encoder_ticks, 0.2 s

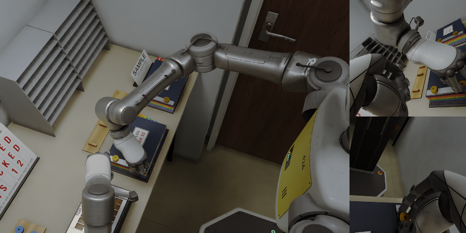R joints 68 30 -70 86 110 -81 -83, 558 -10 67, 1 -1 -100, -83 55 -1, 12, tips 16 37 134, 26 65 135, 7 64 134, -11 44 66. L joints 82 62 -109 106 -12 -1 98, 618 90 161, 13 -23 -96, -49 83 -27, 0, tips 25 -69 93, 24 -58 110, 6 -43 69, -11 -41 63. Torso joints 777. Base. Camera 346 483 1128, 12 -56 -82, -95 -31 8
2824,2385,1251,3022,3295,1129,1103,12,16,37,134,26,65,135,7,64,134,-11,44,66,2982,2752,803,3259,1911,2037,3167,0,25,-69,93,24,-58,110,6,-43,69,-11,-41,63,777,0,0,2048

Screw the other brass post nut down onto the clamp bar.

2772,2475,1255,3166,3191,1343,1442,0,19,63,123,24,52,130,6,55,130,-11,45,63,2982,2752,803,3259,1911,2038,3167,0,24,-67,101,23,-50,75,6,-43,69,-11,-41,63,777,0,0,2048
